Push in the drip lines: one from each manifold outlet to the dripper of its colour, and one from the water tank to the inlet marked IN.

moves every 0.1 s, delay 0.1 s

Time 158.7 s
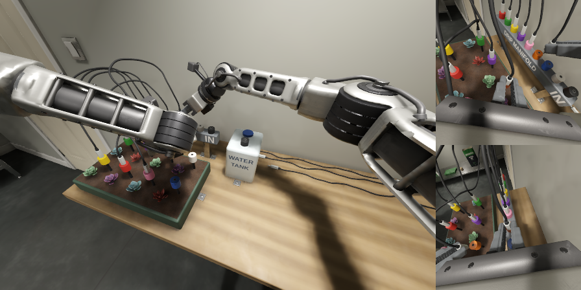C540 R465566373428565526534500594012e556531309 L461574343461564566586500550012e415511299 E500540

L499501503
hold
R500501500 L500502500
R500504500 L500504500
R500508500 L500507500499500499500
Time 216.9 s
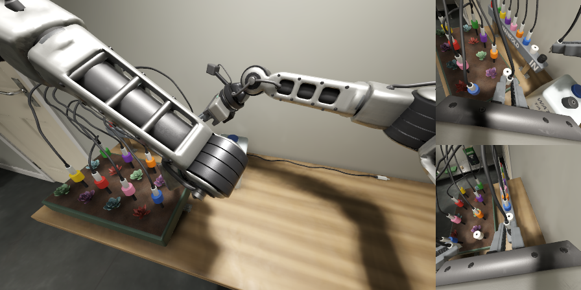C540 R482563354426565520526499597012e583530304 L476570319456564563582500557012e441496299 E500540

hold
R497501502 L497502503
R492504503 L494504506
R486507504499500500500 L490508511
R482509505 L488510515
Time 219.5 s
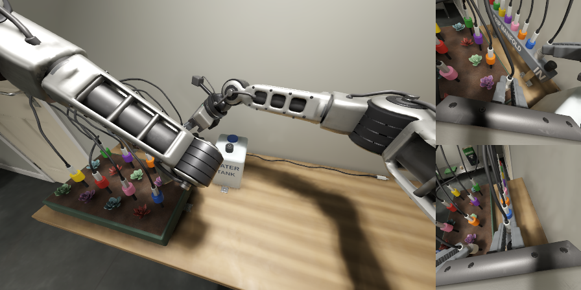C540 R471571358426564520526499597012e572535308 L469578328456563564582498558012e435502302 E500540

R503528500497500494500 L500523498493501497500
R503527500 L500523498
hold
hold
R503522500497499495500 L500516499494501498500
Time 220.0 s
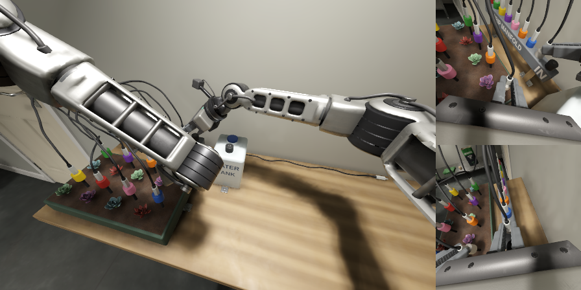C539 R471572359426564521527499596011e572536309 L469580329456563564582498558012e435503303 E500540

R502517500 L500512499e499500499
R502512500497499496500 L500509499495500499500
R501507500498499498500 L499505499496500499500
R501502500499500499500 L499501500498500500500
R500498501499500500500 L499498500
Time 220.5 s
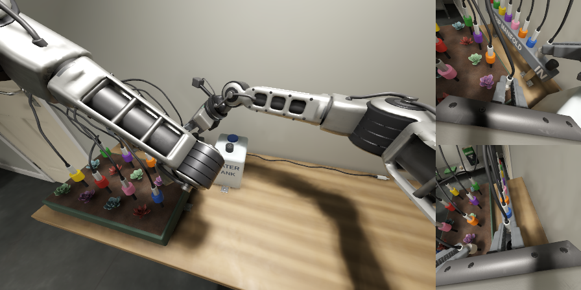C540 R471572358426564520526499597011e572535307 L469579328456564563582499558012e436501301 E500540

R500497501
hold
hold
R501497500
L499498499501500501500
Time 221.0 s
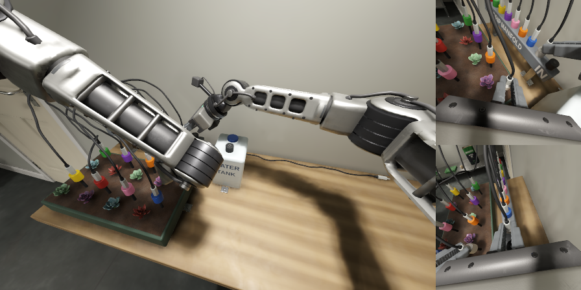C540 R471572357426565519526501597011e572535307 L469579328456565563582500557012e435501301 E500540

R500497500501500501512 L499498499501500501512
hold
R501501499
hold
R501502500 L501500500
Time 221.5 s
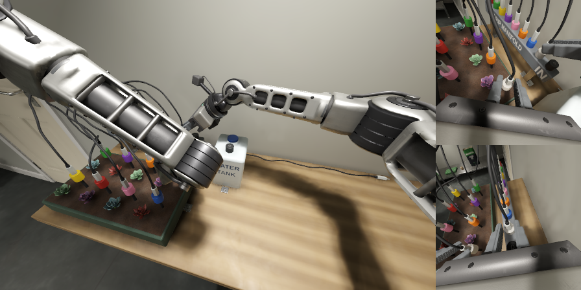C540 R471571358426564520526500597023e572535307 L469579328456564563582500557024e435501301 E500540

R503498499 L502497497
R508494497 L505493494
R513489496 L508489489
R518485494499500499500 L510485486499502500500
R522481493499500498500e519484493 L510480485498504501500
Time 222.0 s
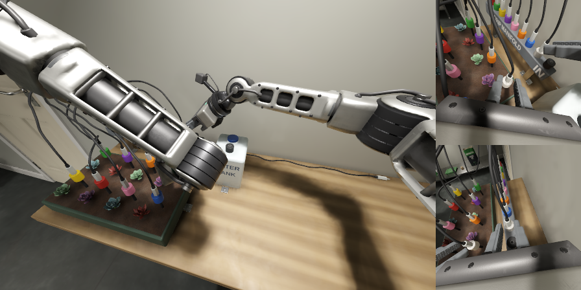C540 R475567357426564520526500597023e577533306 L471575324456564563582500557024e437498300 E500540

R524478491499500496500 L509477486496508501500
R526476489498500494500 L507474488494511502500
R526474488498500493500 L504473489492514503500
R526475488498500493500 L504473490491516503500e478482485
R525477488498499492500 L503475492491517503500
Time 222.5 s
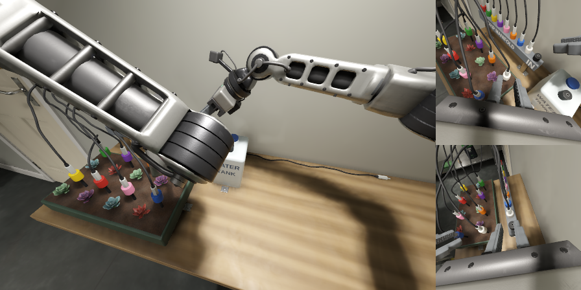C540 R489554351432571518526500597023e587521301 L475561317466569564591508540024e429489293 E500540

R524482488498499492500 L501480494492516503500
R522488488497500492500 L498485497492516504500
R520492488497500492500 L496490500491517504500
R519496488498500492500 L494494501491517503500
R518499488498500492500 L493496502491516503500
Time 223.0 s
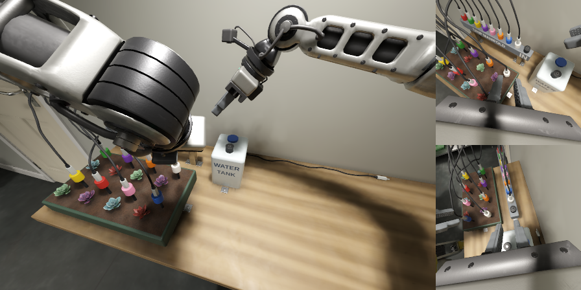C540 R501547345443581515526500597023e592515297 L474553315481578560598518508024e414489287 E500540

R518499488498500492500 L494496502491516504500
R519498488498500492500 L494496502491517504500
R519498488498500492500 L493496501491517503500
R518499488497500492500 L492496501492516503500
R518499487497500492500 L493496501492516503500
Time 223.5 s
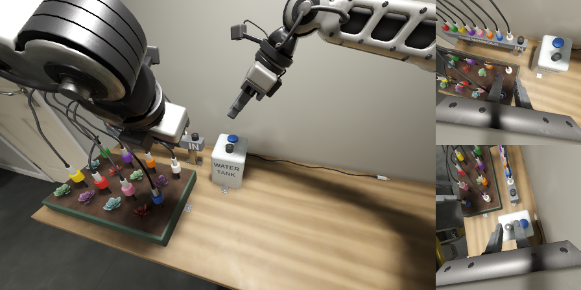C540 R510547339454588513526500597023e595512294 L471551316492586551595522478024e404494283 E500540

R519498487498500492500 L493496501491517503500
R519498488498500492500 L493496501491517504500
R518498488498499492500 L492496501492517504500e490506494
R519499488497499492500 L492496501492516503500e491505494
R519498488497500492500 L492495500491516503500
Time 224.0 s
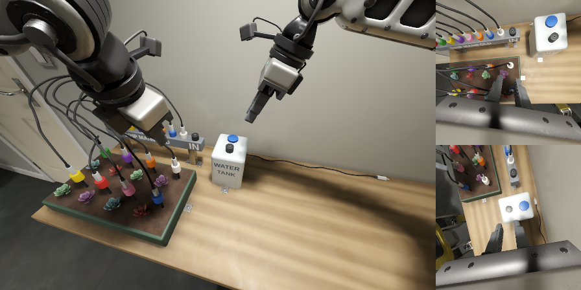C540 R521545332469595508525500597023e599508290 L467549316501593537580521444024e395499279 E500540

R519498488498500492500 L492495500491517504500
R518498488498500492500 L492496501491517504500
R519498487498500492500 L492496501491517503500
R519497488498500492500 L492495501492517503500
R519497488498500492500 L492495500492516503500
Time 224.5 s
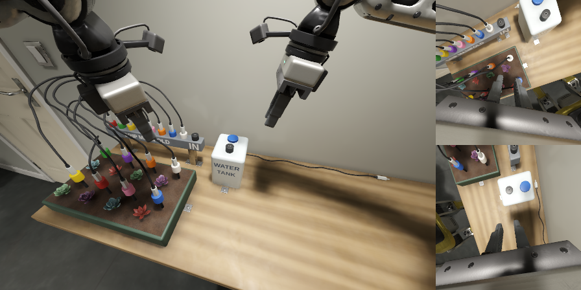C540 R531544325483598505526500597023e602506287 L463546317505598520558513420024e394502279 E500540

R518498488497500492500 L491496500491516504500
R518498488497500492500 L491496500491516504500
R517498489498500493500e504494492 L492495500492515503500
R514498491499500494500 L494496500494512502500
R509498494499500496500 L496497500496509502500
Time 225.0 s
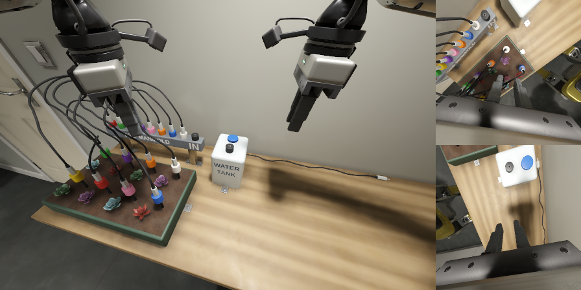C540 R540543319496600501526500597023e604503283 L458543317502600503532502405024e395504281 E500540

R505499496 L497499501498505501500
R503500498499500499500
hold
hold
hold
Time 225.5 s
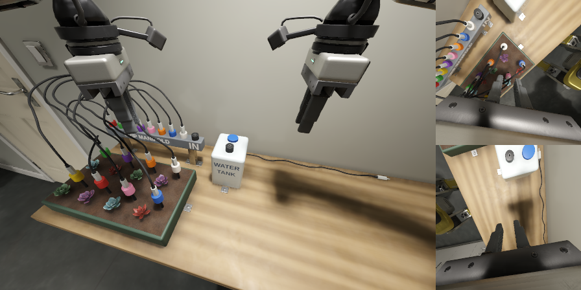C540 R543542317499600500526500597023e604503283 L457543317502600501526500404024e395504282 E500540

B500500495
B500500484
B500500469
B500500456
R501500500 L502500500 B500500445
